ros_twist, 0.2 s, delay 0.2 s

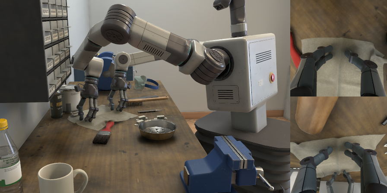R 546 250 20, -11 32 -94, -99 -2 11, 29, tips 0 -24 146, 12 23 147, -12 22 146. L 544 439 22, -12 37 -92, 99 1 -12, 29, tips 0 24 145, 12 -22 147, -12 -23 147. Camera -420 1184 453, 62 -74 -27, -77 -64 1

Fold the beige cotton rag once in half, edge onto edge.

right_twist: {linear: {x: 0.002, y: -0.004, z: -0.003}, angular: {x: 0.00, y: 0.09, z: 0.00}}
right_gripper: {position: 0.015}
right_thumb: {thumb_x: 0.000, thumb_y: 0.017, thumb_z: -0.001}
right_index: {index_x: 0.000, index_y: -0.019, index_z: 0.000}
right_middle: {middle_x: 0.000, middle_y: -0.014, middle_z: 0.000}
left_twist: {linear: {x: 0.001, y: 0.000, z: -0.004}, angular: {x: 0.02, y: 0.12, z: 0.00}}
left_gripper: {position: 0.014}
left_thumb: {thumb_x: 0.000, thumb_y: -0.019, thumb_z: -0.001}
left_index: {index_x: 0.000, index_y: 0.019, index_z: 0.000}
left_middle: {middle_x: 0.000, middle_y: 0.019, middle_z: 0.000}
